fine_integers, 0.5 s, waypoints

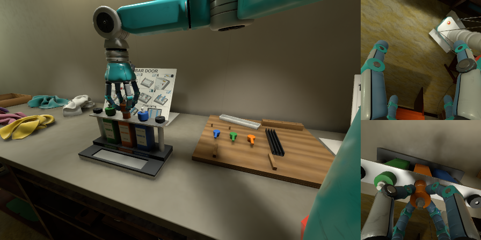R 566 -251 976, 1 0 -100, -100 9 -1, 25, tips 0 -20 122, 19 0 123, 0 18 123, -19 0 123. L 347 300 1219, 0 0 -100, 0 -100 0, 126, tips 0 73 123, 73 0 123, 0 -73 123, -73 0 123. Base. Head -46 23. Camera 141 -66 1111, 64 -66 -39, -72 -70 0
56593,-25141,97625,-21183,23102,-60,2524,0,-2033,12239,1915,0,12271,0,1831,12279,-1941,0,12258,34682,29989,121928,31409,-17,-50,12610,0,7272,12312,7280,0,12308,0,-7280,12308,-7278,0,12309,0,0,0,-7968,4038

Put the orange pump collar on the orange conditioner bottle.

56682,-25200,96364,-21183,23098,-74,1061,0,-797,11646,15,-200,11368,0,-45,11304,-41,-200,11358,34661,29987,121962,31409,3,-21,12610,0,7273,12311,7281,0,12308,0,-7280,12308,-7279,0,12308,2,-3,0,-7938,4031
